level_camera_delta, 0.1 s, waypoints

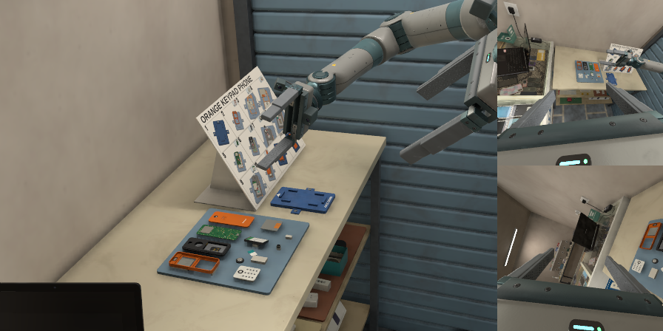R -9 600 1281, -56 13 -82, -12 96 24, 128. L 225 397 878, -56 66 50, 36 -34 87, 128. Base. Camera 1757, -4 46 89, 100 8 0

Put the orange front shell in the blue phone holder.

R473507497497512499500 L500500500500500500500 B500500500
